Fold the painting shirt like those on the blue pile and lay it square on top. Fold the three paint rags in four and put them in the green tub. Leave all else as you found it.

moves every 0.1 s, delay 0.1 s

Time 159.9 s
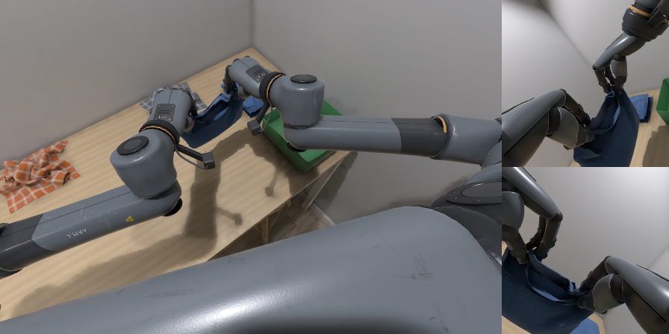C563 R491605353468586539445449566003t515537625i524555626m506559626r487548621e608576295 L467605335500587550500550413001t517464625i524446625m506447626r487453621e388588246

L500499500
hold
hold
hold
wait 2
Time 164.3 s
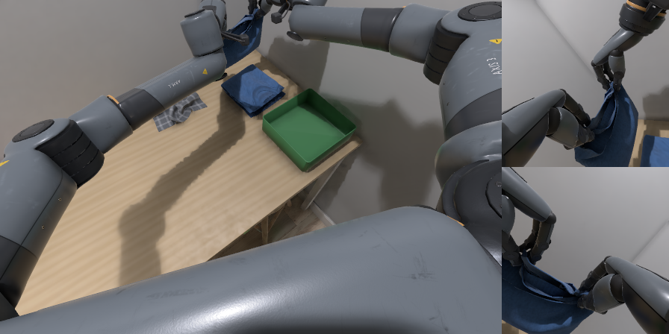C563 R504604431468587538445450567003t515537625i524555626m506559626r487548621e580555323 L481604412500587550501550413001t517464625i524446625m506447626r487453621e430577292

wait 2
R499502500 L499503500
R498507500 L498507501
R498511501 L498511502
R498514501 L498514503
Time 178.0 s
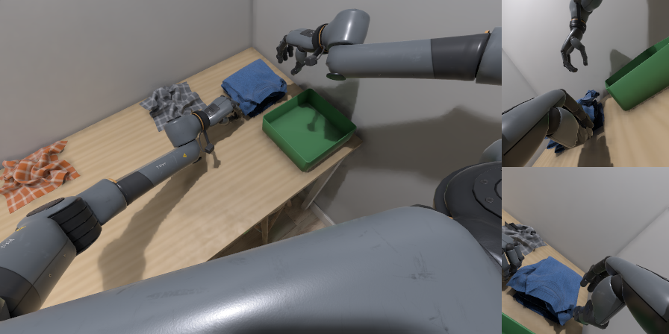C563 R529621396487598517441479578037t517520623i526573625m506574625r485573621e606548306 L490656378541581542444559442000t516459623i524447624m506449624r487449621e423601271

L506492505t504475489i499515493m500509496
L506492505m500508496
L506493505
L506494506
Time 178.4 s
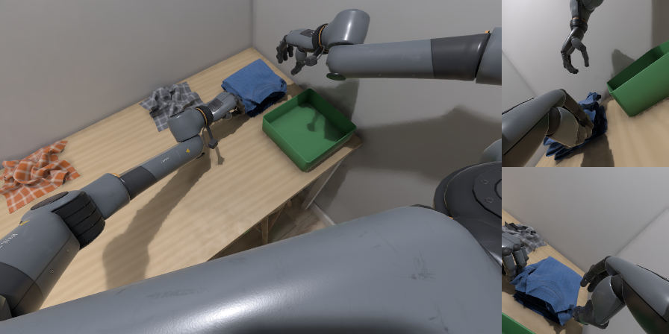C563 R529621396487598517441479578037t517520623i526573625m506574625r485573621e606548306 L493654381541581543444559442000t516455622i524448624m506451624r487452621e424600272

L507494506
L507496506
L505497505
L503498503
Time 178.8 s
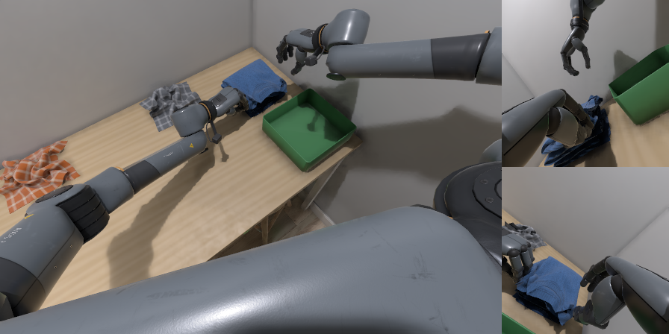C563 R529621396487598517441479578037t517520623i526573625m506574625r485573621e606548306 L495651383541581542444559442000t516455622i524448624m506451624r487453621e426598275

hold
hold
hold
L500500500
L498499498t504482492i499511495m500505497r500498500
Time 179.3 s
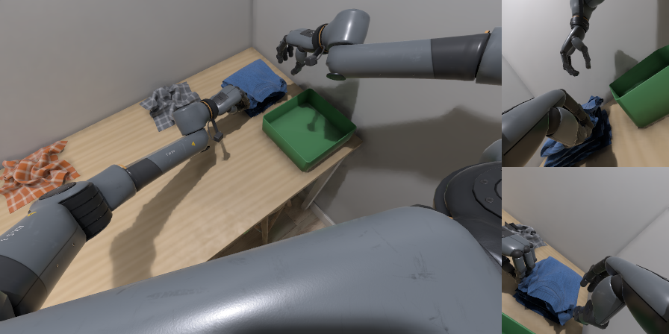C563 R529621396487598517441479578037t517520623i526573625m506574625r485573621e606548306 L496651384541581543444559442000t516455622i524448624m506451624r487453621e427598276

L494498494t502498498i500499499m500494501r499490501
L488496490499499501500t501516501i501487500m500484500r498481500
L483493486499498501500t500522502i502484500m500482500
L479491484498496502500t500519502r499491499
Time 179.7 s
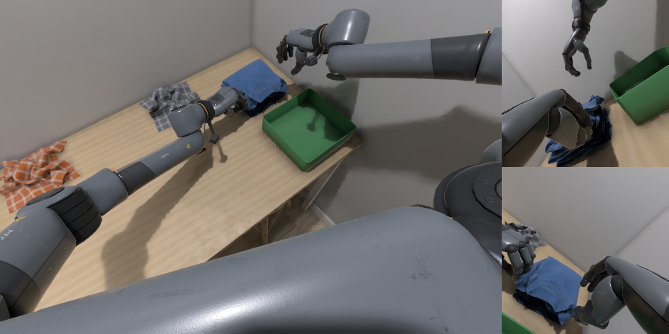C563 R529621395487598517441479578037t517520623i526573625m506574625r485573621e606548306 L492649380539581543444558440012t517466623i525438624m506438624r486437621e420598272

L477492484496493503500i501492501m500492500r499493500
L477491486495492503500
L477491487494491503500
L476491488494491504500t500501500
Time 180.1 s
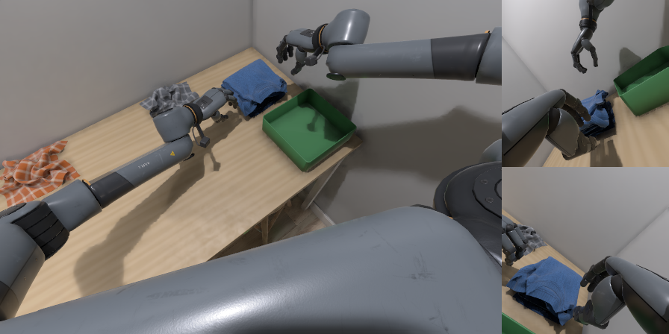C563 R529621396487598517441479578037t517520623i526573625m506574625r485573621e606548306 L481645374531586541450551430029t517476623i526430625m506430624r485430621e408597265

L475492488494492504500
L474492490494492504500e477483494
L473491491494491503500e479482495
L473492493495491503500e481482495
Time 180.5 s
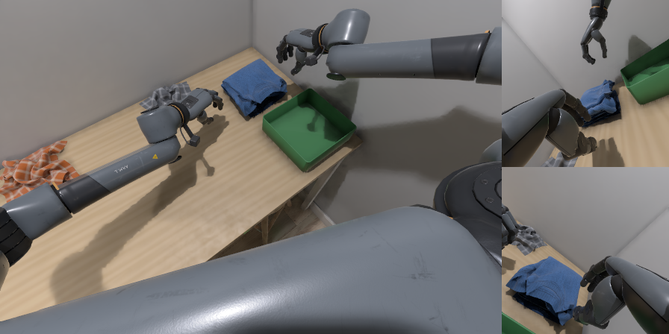C563 R529621396487598517441479578037t517520623i526573625m506574625r485573621e606547306 L470642369521591537457542420030t517476623i526430625m506430624r485430621e399590261

L474492494495492504500e483482496
L476493496495493503500e487484497
L481495497496494502500e490487498
L488496499498496502500e494491499
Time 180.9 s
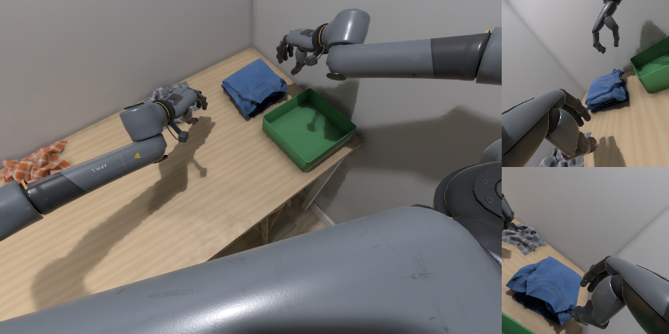C563 R529621396487598517441479578037t517520623i526573625m506574625r485573621e606548306 L459639367513594532465535413030t517476623i526430625m506430624r485430621e393584260

L495498499e497496500
Le499498500
hold
hold
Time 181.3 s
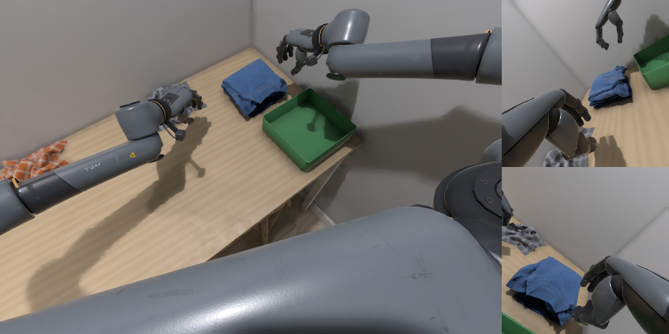C563 R529621396487598517441479578037t517520623i526573625m506574625r485573621e606548306 L458639367512594532465534413030t517476623i526430625m506430624r485430621e392583260

B500500505
B500500519
L499500500 B500500538
R497500500 B500500553
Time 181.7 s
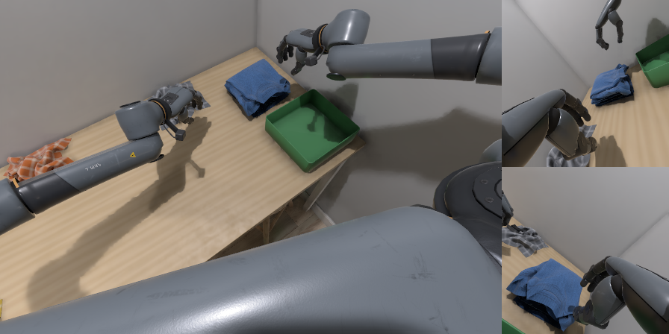C563 R529621396487598517441479578037t517520623i526573625m506574625r485573621e605548306 L458639367512594532465534413030t517476623i526430625m506430624r485430621e391583260

B500500558
L497500499 B500500551
B500500536
L503499500 B500500516
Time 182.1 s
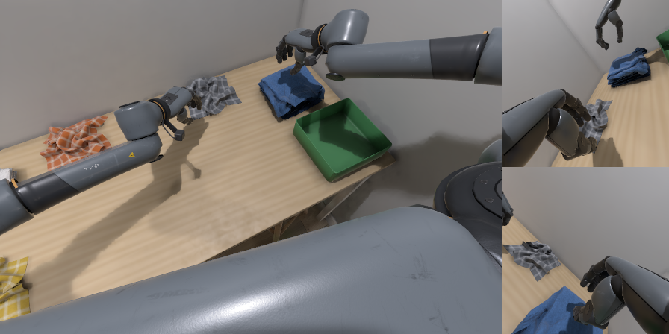C563 R529621396487598517441479578037t517520623i526573625m506574625r485573621e608548304 L458639366512594532466534413030t517476623i526430625m506430624r485430621e393583261

R505500500
R504500500 L503500501
hold
hold
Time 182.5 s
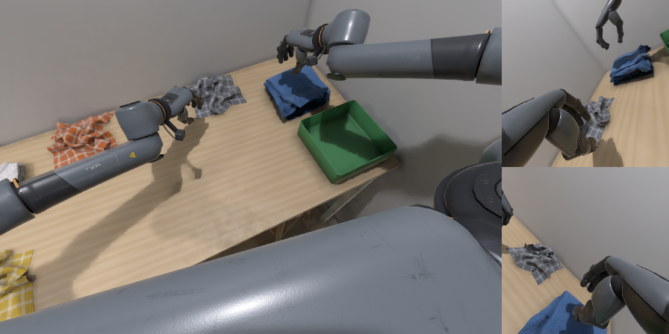C563 R529621396487598517441479578037t517520623i526573625m506574625r485573621e605548306 L458639367512594532465534413030t517476623i526430625m506430624r485430621e391583259

hold
hold
hold
R493500501t500502500i500497500m500498500r500498500 L500500503499499500500t500498500i500503500m500502500r500502500
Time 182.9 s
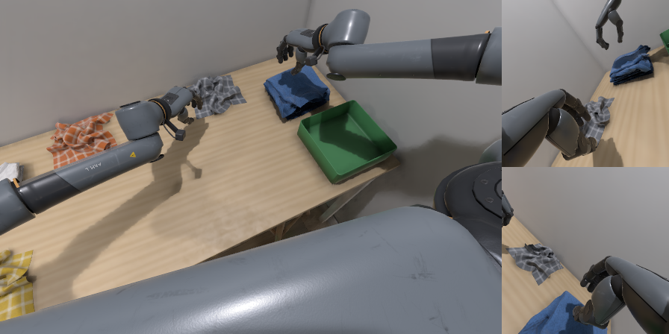C563 R529621396487598517441479578037t517520623i526573625m506574625r485573621e606548306 L458639367512594532465534413030t517476623i526430625m506430624r485430621e392583260

R484501502499499499500t500505500i499494500m500495500r500495500 L498500507498497500500t500497500m500501500r500503500
R475503503498497498500m500495500 L497501511497495501500t501489498i499507498m500503499
R470505504497497497500t500504500m500495500r500496500 L496502513495493501500t500498500i500502500m500501500r500501500
R468508504497497497500i500497500m500499500 L495503515495493501500t501493499i500505499m500503500
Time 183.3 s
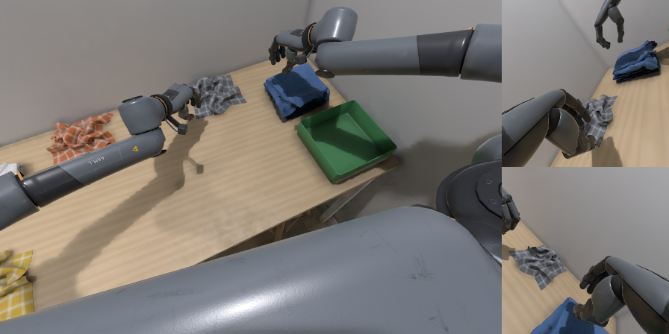C563 R522622396488598514438481577027t517524623i525568625m506569625r485569621e603549309 L457639370510595529470531410021t517470623i525435624m506432624r486433621e393582262

R468509504498497498500t501509498i500494498m500497499 L497504515495493501500t500504501i500498501m500501501
R470511504498497498500t499500500i500499500m500499500 L497505515495492502500i500498500
R473513505497497497500t500499500i500502500 L497506514494492502500
R476514505497496497500 L497506514494492501500
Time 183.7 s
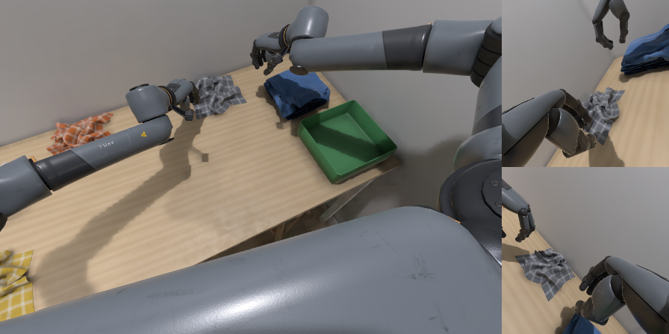C563 R507628398492599509434488574022t517528623i525565624m506567624r486567621e590552319 L455642377505598521481522404023t517473623i525434624m506433625r486433621e399581271

R479515505497497497500 L496508514495492501500
R481518504498497497500e476506511 L497508513495492501500
R483520504498497498500e476508510 L498508513495493501500
R486525504498497498500e476511508 L499510513494493501500
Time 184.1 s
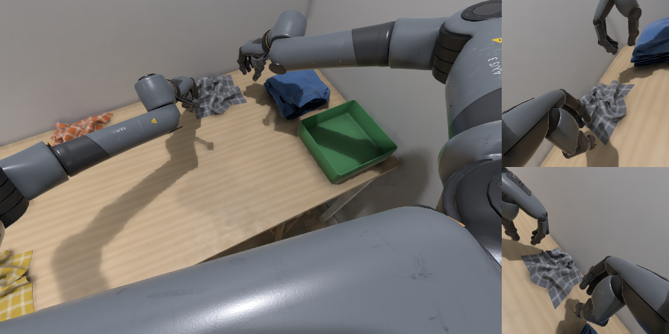C563 R499636400496600504430494571024t517526623i525567625m506567625r486567621e579554324 L454645383502599513492513401024t517473623i525433624m506433625r486433621e405581277

R487528505498498498500e474512507 L499513512493494501500
R489529505499498497500 L499515511493494501500
R491528504499498498500 L499516510494494501500
R494524503499498498500 L499513507495496500500
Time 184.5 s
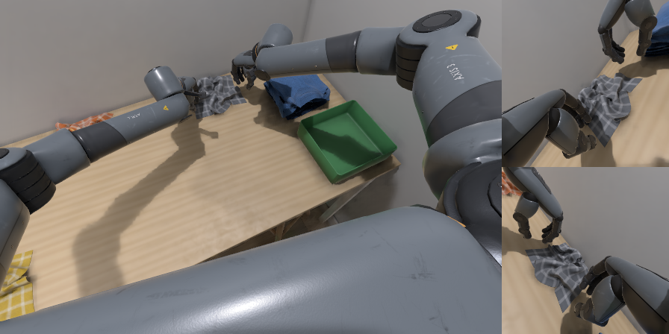C563 R494648401499600501427498569024t517526623i525567625m506567625r486567621e568561326 L453652387500600503502503400024t517473623i525433624m506433625r486433621e414581283

R497518502 L500508504497497500500
R499509501 L500504502
R500502500500500500500
R500499500
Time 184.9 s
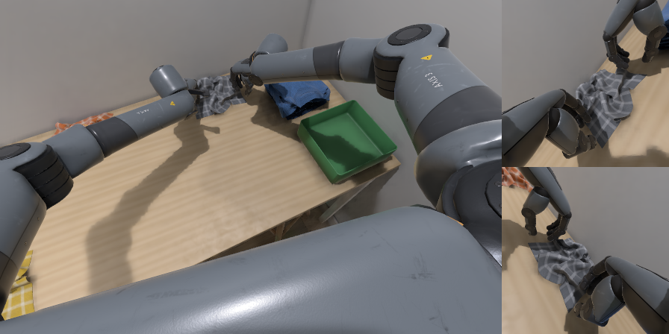C563 R493653402500600500426500568024t517526623i525567625m506567625r486567621e564564326 L453655388500600500504500400024t517473623i525433624m506433625r486433621e418581284

L500499500500500500500
hold
hold
R500505498 L501503500
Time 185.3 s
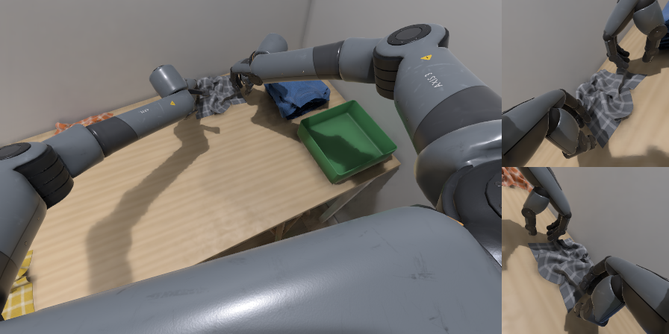C563 R493653402500600500426500568024t517526623i525567625m506567625r486567621e564564326 L453654388500600500504500400024t517473623i525433624m506433625r486433621e418581284

R500509495 L501506500
R499512495 L500508500
R499512497 L500508501
R498510499 L501509501
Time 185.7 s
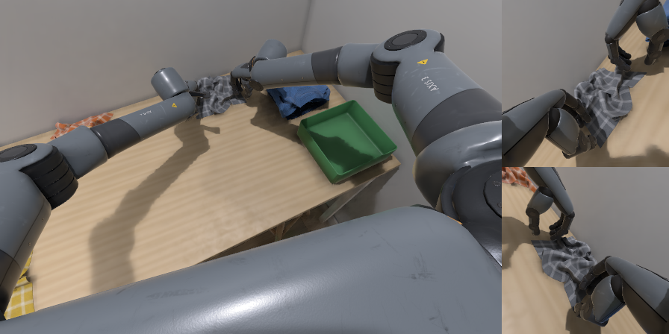C563 R493658400500600500426500568024t517526623i525567625m506567625r486567621e564566326 L453657389500600500504500400024t517473623i525433624m506433625r486433621e420583285

R497508502500499499500 L500510501
R496506504 L500509501e506500502
R495504506500500500500 L500508501
L500504501
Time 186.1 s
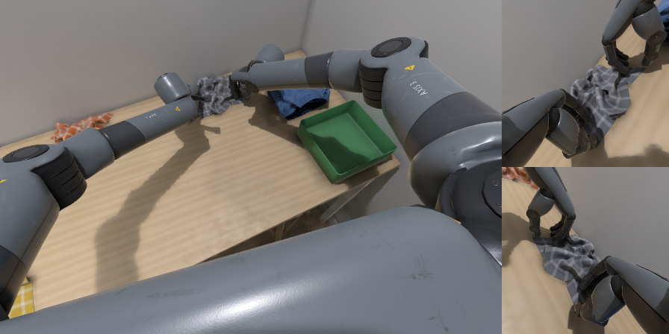C563 R491661401500600500426500567024t517526623i525567625m506567625r486567621e559569325 L453662389500600500504500400024t517473623i525433624m506433625r486433621e422583285

hold
hold
hold
R500500501
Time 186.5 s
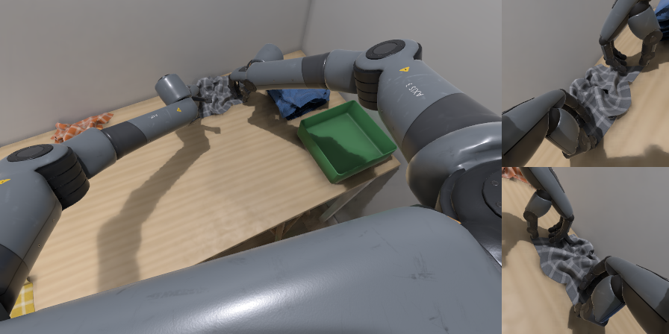C563 R491661402500600500426500567024t517526623i525567625m506567625r486567621e558569325 L454662389500600500504500400024t517473623i525433624m506433625r486433621e423584285

hold
L500501500
R500502499 L500502499
R500503499 L501502499
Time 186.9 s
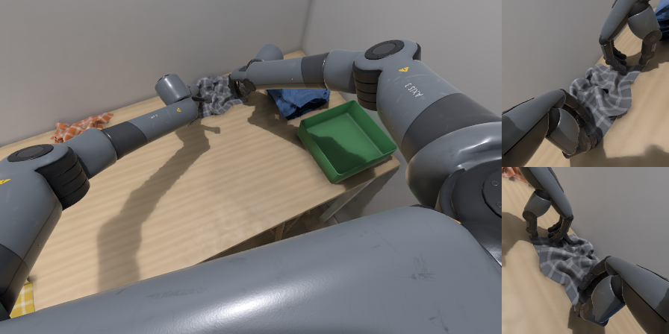C563 R491662402500600500426500567024t517526623i525567625m506567625r486567621e558569325 L453662389500600500504500400024t517473623i525433624m506433625r486433621e423584285

R500503500 L500502500
R500503500 L500503500
R500503500
R500502500 L500503499m500499500
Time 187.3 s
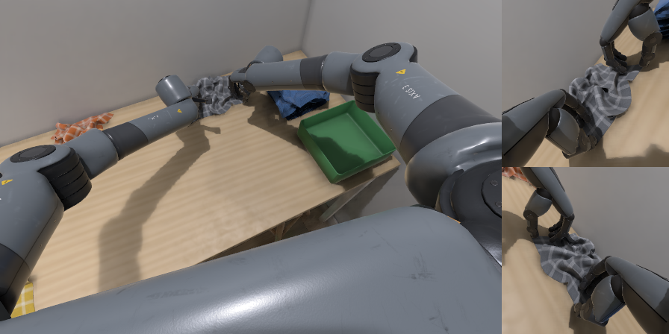C563 R491663402500600500426500567024t517526623i525567625m506567625r486567621e557571325 L453663390500600500504500400023t517473623i525433624m506434624r486433621e423584286

hold
hold
Rt500504500i500496500m500495500r500495500 Lt500495500i500504500m500504500r500505500
hold
Ri500495500m500495500r500495500 Lm500504500r500505500
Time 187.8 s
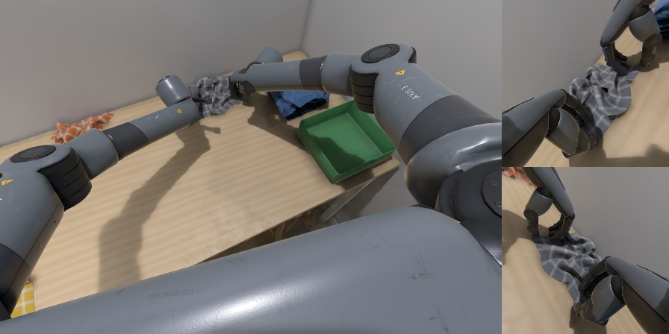C563 R491663402500600500426500567019t517529623i525564625m506563625r486564621e557571325 L453663390500600500504500400018t517471624i525436624m506436624r486436621e423584286

Rt500503500i500495500m500495500r500495500 Lt500495500i500504500m500504500r500505500
Rt500503500i500495500m500495500r500495500 L500503500i500504500m500504500r500505500
R500501501i500495500m500495500r500495500 Lt500495500i500504500m500504500r500505500
Rt500503501i500495500m500494500r500495500 Lt500495500i500504500m500504500r500505500
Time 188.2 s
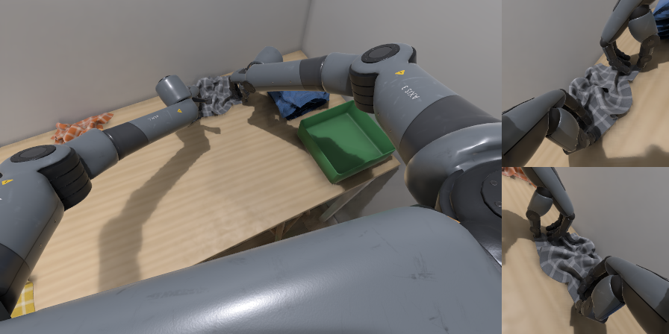C563 R491663402500600500426500567010t517532623i525559625m506558625r486558621e557571325 L453663390500600500504500400011t517468624i525440624m506441624r486442621e423584286

Rt500503501i500495500m500495500r500495500 Lt500494499i500504500m500504500r500505500
Rt500504500i500495500m500494500r500495500 Lt500493499i500505500m500504500r500505500
Rt500506500i499495500m500494500r500495500 Lt500493499i500505500m500505500r501506500
R500502500t500506500i499494500m500494500r500495500 Li500505500m500504500r501506500
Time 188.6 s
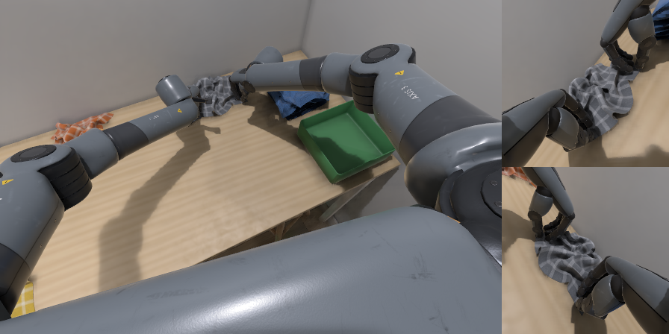C563 R491663402500600500426500567000t517536624i524553625m506551625r487552621e557571325 L453663390500600500504500400000t517462623i524445625m506445624r487448621e423584286

R500502500t500505500i500498500m500500499r500499500 Lt500496500i500505500m500505500
R500503500t500503499i500498499 Lt500494500i499506499m500505500
Ri500500499 L500503499t500498500i500504499m500506500
Rt500503499 Lt501491497i499507498m500503498
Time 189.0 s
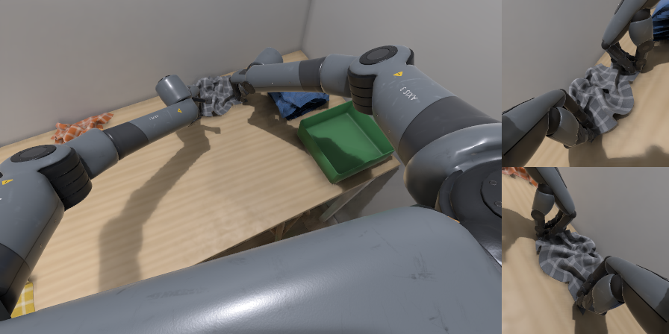C563 R491664402500600500426500567000t517538624i524549624m506550624r487551621e557571325 L453662390500600501504501400000t516463625i524447626m506448626r487452621e423584286

Rt500506499i500500499 Lt502479492i499513495m500506496
Lt504469487i498518492m500508495
Rt501506498i500498499m500495500r500496500 Lt505467486i498519492m500510496
Rt502515494i499492497m500493498 Lt505468486m500510495
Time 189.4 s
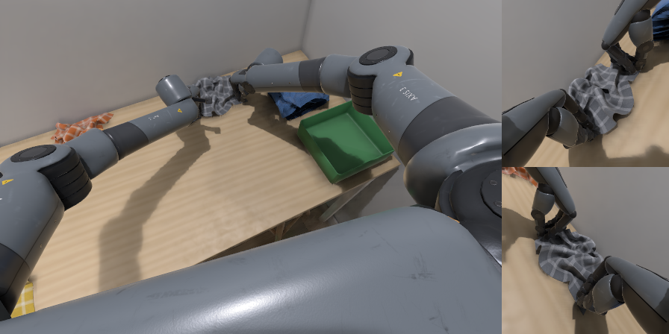C563 R491664402500600500426500567000t516539624i524549624m506550624r487551621e557571325 L454663390500600500504500400000t515462624i524448625m506448625r487452621e423584286

Rt504525489i499487494m500490496
Rt504529487i499485493m500491496
Rt502510497i500498498m500501499r500504500
Rt502507497m500502499
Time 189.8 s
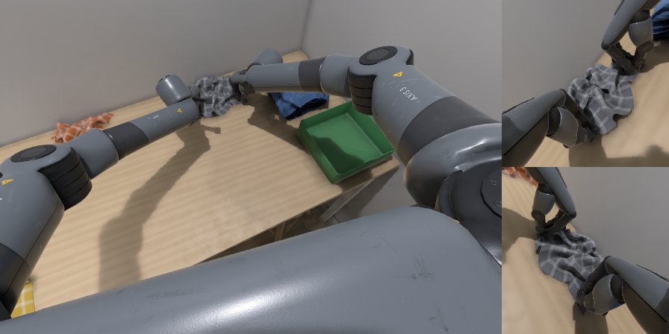C563 R491664402500600500426500567000t516541623i524549624m506548625r487548621e557571325 L454663390500600500504500400000t515462624i524449625m506449625r487452621e423584286

Rt501502499i500501500m500503500
Rm500501500
R500502501
R500503500
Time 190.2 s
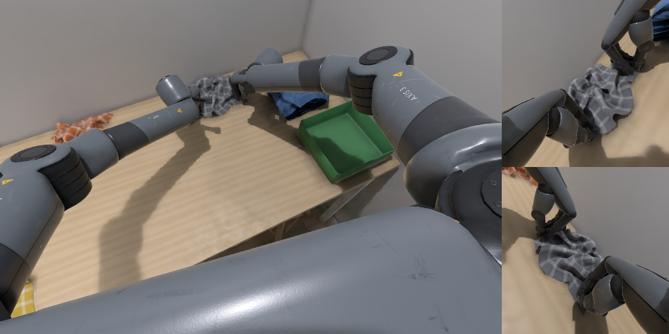C563 R491664402500600500426500567000t516541623i524552625m506551624r487552621e556572325 L454663390500600500504500400000t515462624i524449625m506449625r487452621e423584286

R499503500
R500504500t502511496i499491497m500493499r500496500
R500505500t503521491i499485494m500490497
Rt504525488i499483492m500490495
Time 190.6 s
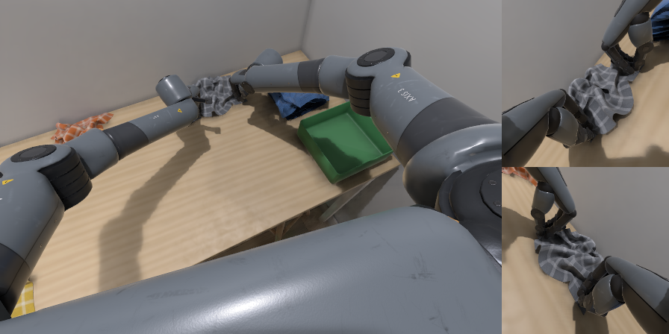C563 R491665403500600500426500567000t516541623i524550625m506548625r487549621e556572325 L454663390500600500504500400000t515462624i524449625m506449625r487452621e423584286

Rm500491495
Rt505525489i499484493
hold
L499504499
hold
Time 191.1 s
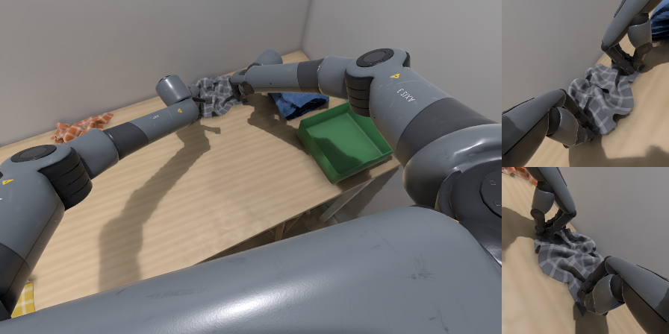C563 R491665403500600500426500567000t516543622i524549625m506548624r487548621e556572325 L454663390500600500504500400000t515462624i524449625m506449625r487452621e423584286

hold
R501501500t504521490i499487494m500494496r500502500
Rt502506497i500499499m500506501r499507500
R501499500t501489500i501512500m500511500r498520502
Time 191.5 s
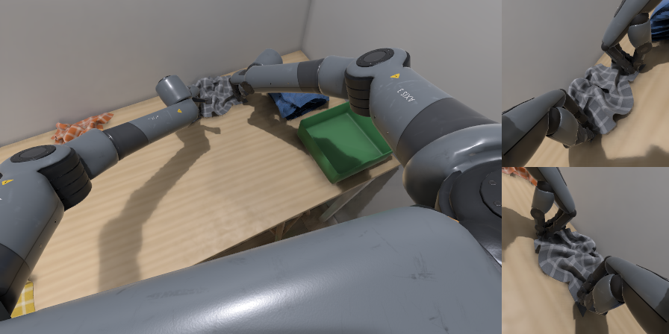C563 R491665402500600500426500567000t516543623i524550625m506548625r487549621e556572325 L454663390500600500504500400000t515462624i524449625m506449625r487452621e423584286

R502497501t501483501i502516500m500520502r499514500
R502497502i501516500m500514500r499508499
R501498502t500491501i501509500m500509500r500505499
R501499502
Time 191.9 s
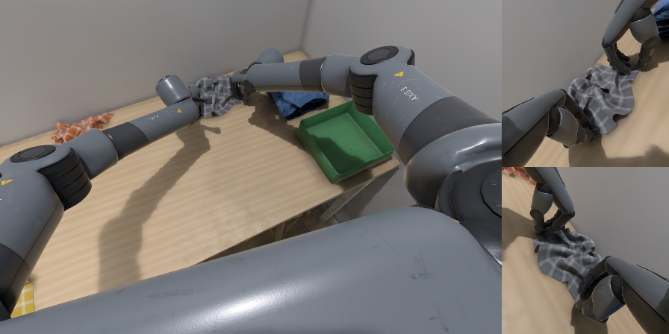C563 R492664402500600500426500567021t517528623i525566625m506566625r486563621e557571325 L453663390500600500504500400000t515462624i524449625m506449625r487452621e423584286

R502500503
R503501503r500501500
R502502502
R500503501
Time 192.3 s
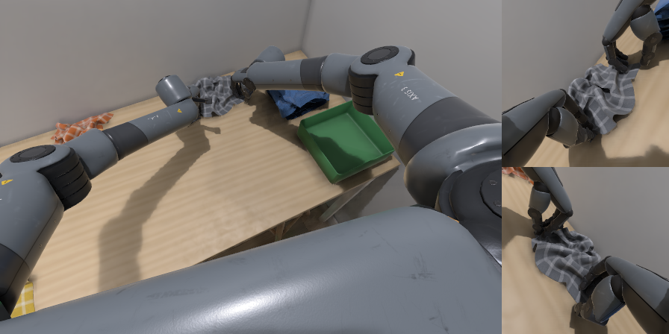C563 R493664403500600500426500567024t516527623i525567625m506567625r486567621e557572325 L453663390500600500504500400000t515462624i524449625m506449625r487452621e423584286

R500504501
hold
hold
hold
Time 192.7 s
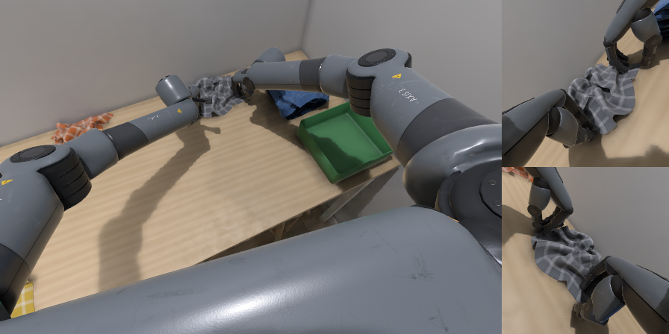C563 R493665404500600500426500567024t516527623i525567624m506567625r486567621e556572325 L453663390500600500504500400000t515462624i524449625m506449625r487452621e423584286

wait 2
R499502500
R500504500
R500504500
R500505500
R500505500499501499500 L500504500
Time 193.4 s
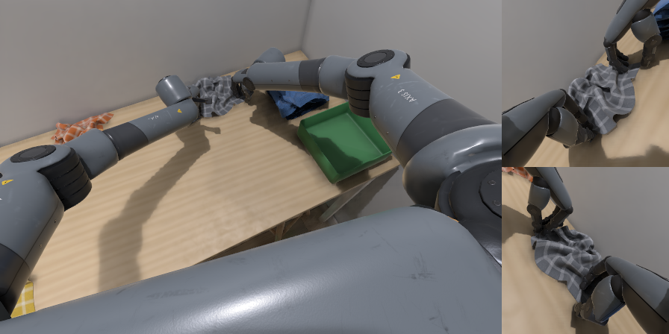C563 R493665404500600500426500567024t517526623i525567624m506567625r486567621e556573325 L453663390500600500504500400000t515462624i524449625m506449625r487452621e423584286

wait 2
Rt501500500i500501501m500501500
Rt501501500m500499500r500498500
Rt500505500i500496500m500495500r501494500
Rt500505500i500495500
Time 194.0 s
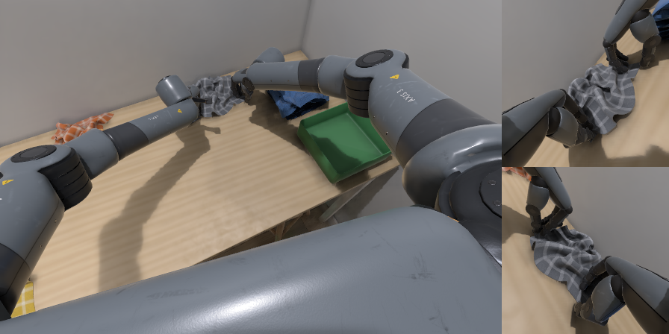C563 R493665404500600500427500568021t517527623i525565625m506565625r486565621e555573325 L454663390500600500504500400000t515462624i524449625m506449625r487452621e423584286

Rm500495500r501494500
Rt500504500i500495500m500495500r501494500
R501504499t500504500i500495500m500495500r501494500
Rt500505500i500495500m500495500r501494500
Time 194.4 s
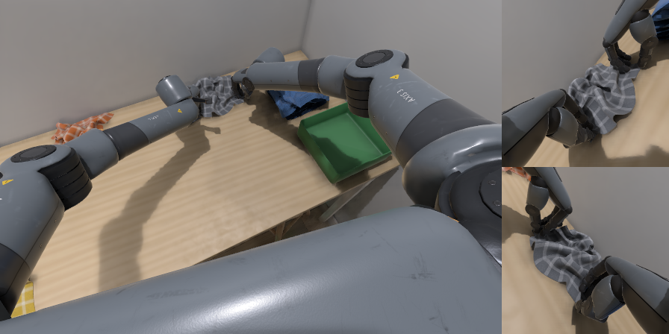C563 R493665404500600500427500568012t517532624i525561625m506560625r486559621e555573325 L454663390500600500504500400000t515462624i524449625m506449625r487452621e423584286

Rt500505500i500495500m500495500r501494500
R501505500t500505500i500495500m500495500r501494499
Rt500505500i499495500m500495500r501494499
R501505499t500506500i499494500m500494500r500495500
